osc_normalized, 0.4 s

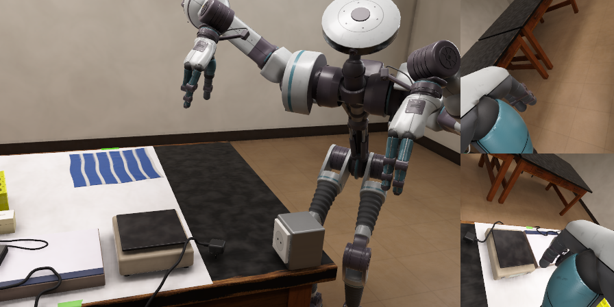R 627 -333 344, 3 -7 -100, 100 5 2, 67, tips 22 -4 153, 22 114 155, 9 54 93. L 763 255 302, 0 0 -100, -100 0 0, 119, tips 22 14 152, 30 -130 154, 6 -130 154. Camera 1767 359 693, -83 -42 -36, -47 88 4

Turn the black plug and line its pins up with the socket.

[0.287, 0.374, -0.311, -0.188, -0.076, 0.127, 0.25, 0.001, 0.086, -0.002, 0.002, -0.086, -0.002, 0.000, 0.000, 0.000, 0.000, 0.000, 0.000, 0.000, 0.000, 0.000, -1.00, 0.000, 0.000, 0.000, 0.000, 0.000, 0.000, 0.000, 0.000, 0.000]
